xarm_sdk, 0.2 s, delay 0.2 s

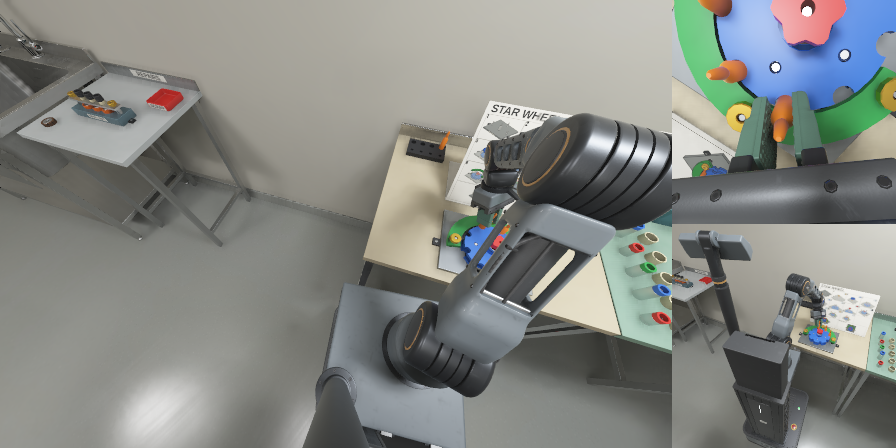R 421 -168 86, -34 -26 -91, -62 78 1, 17. Base. Head 12 60. Camera 5 180 638, 49 10 -87, 21 -98 0
arm.set_servo_cartesian([420.7, -168.5, 85.7, 179.3, -25.1, -141.4])
arm.set_gripper_position(150)
base.move(0.0, 0.0, 0.0)
head.move(12.0, 60.1)

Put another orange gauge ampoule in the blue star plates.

arm.set_servo_cartesian([420.4, -168.3, 66.9, 179.4, -25.0, -141.4])
arm.set_gripper_position(95)
